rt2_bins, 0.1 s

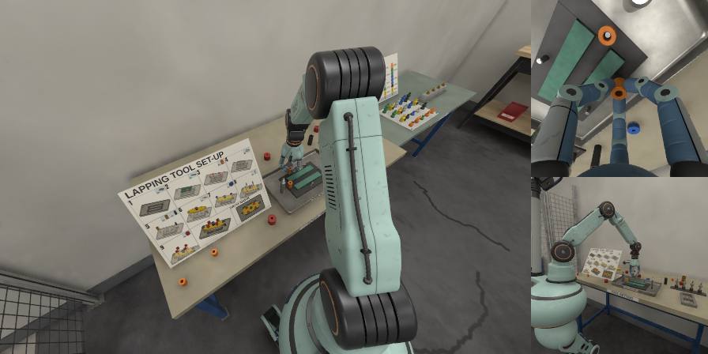R 447 -253 65, 0 0 -100, 98 19 0, 14, tips 0 -15 147, 13 7 146, -13 7 146. Base. Camera 35 166 694, 53 -37 -77, -57 -82 0

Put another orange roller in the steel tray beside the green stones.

0 128 128 127 128 128 128 255 128 128 128 128 128 128 128 128 128 128 128 128
